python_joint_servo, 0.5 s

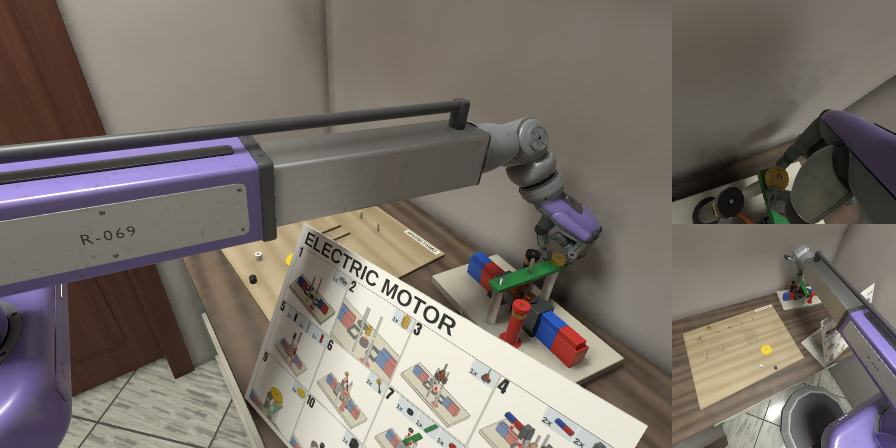R joints 5 85 282 -31 -64 60, 882 -154 134, 0 1 -100, 56 -83 0, 3, tips 13 30 121, 17 63 122, 7 33 70, -8 28 64, -17 31 56. Torso joints 696. Base. Camera 282 -422 584, 41 72 -57, 86 -51 -3
arm.servo_j([0.094, 1.492, 0.282, -0.541, -1.110, 1.039])
arm.gripper.move(0.003)
arm.move_thumb(0.013, 0.030, 0.121)
arm.move_index(0.017, 0.063, 0.122)
arm.move_middle(0.007, 0.033, 0.070)
arm.move_ring(-0.008, 0.028, 0.064)
arm.move_little(-0.017, 0.031, 0.056)
torso.move(0.696)
base.move(0.000, 0.000, 0.000)

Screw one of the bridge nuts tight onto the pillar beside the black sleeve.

arm.servo_j([0.085, 1.492, 0.289, -0.570, -1.159, 1.121])
arm.gripper.move(0.000)
arm.move_thumb(0.023, 0.055, 0.110)
arm.move_index(0.020, 0.041, 0.115)
arm.move_ring(-0.008, 0.028, 0.062)
arm.move_little(-0.016, 0.031, 0.057)
base.move(0.000, 0.000, -0.001)
